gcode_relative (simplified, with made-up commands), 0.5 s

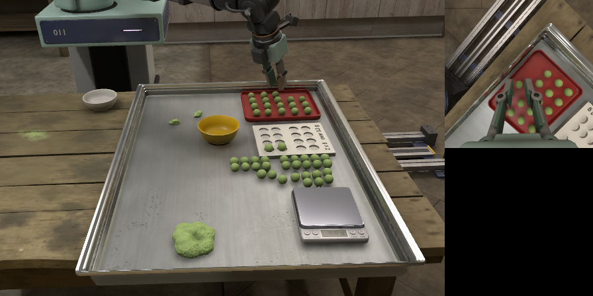R 364 514 52, -25 25 -93, 71 70 0, 22. Camera 1375 341 494, -85 3 -53, 4 100 -2

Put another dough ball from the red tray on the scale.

G91 G1 X-0.2 Y0.3 Z-3.0 A0.0 B0.0 C7.0 S21.9
